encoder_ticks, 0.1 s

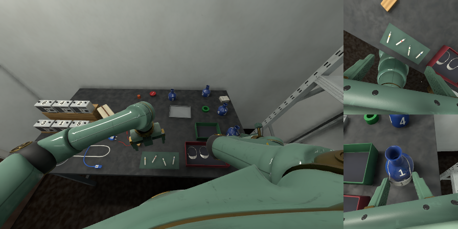R joints 41 -5 107 93 153 104 43, 317 -528 64, 67 -6 -74, -9 -100 0, 49. L joints 62 14 -81 105 103 -121 128, 349 4 219, 0 0 -100, 0 -100 0, 110. Torso joints 473. Base. Camera 102 -23 706, 61 -19 -77, -29 -96 0
2510,1992,3270,3104,3791,3232,2542,49,2751,2207,1129,3238,3223,666,3504,110,473,0,0,2048

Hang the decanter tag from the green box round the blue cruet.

2537,2010,3322,3068,3779,3198,2506,47,2751,2206,1129,3238,3224,666,3504,110,473,0,0,2048
